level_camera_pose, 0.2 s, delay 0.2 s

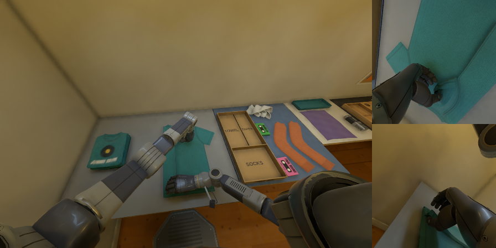R -69 703 149, -62 78 -8, -77 -63 -10, 32, tips 15 23 125, 21 70 125, 4 70 125, -12 67 121, -28 69 109. L -33 698 479, -62 70 35, -71 -69 13, 30, tips 15 -24 125, 21 -69 126, 4 -69 125, -12 -68 122, -28 -71 109. Base. Camera 740, 0 76 65, 100 0 0
R483676287438578492423437490032t500500500i500500500m500500500r500500500l500500500 L492675370438570535429431513030t500500500i500500500m500500500r500500500l500500500 B500500500

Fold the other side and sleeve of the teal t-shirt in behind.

R487674288438578492423437490030t500501500i500499500r500502500l500501500 L496672368438570535429431513030t500499500m500499500r500499500
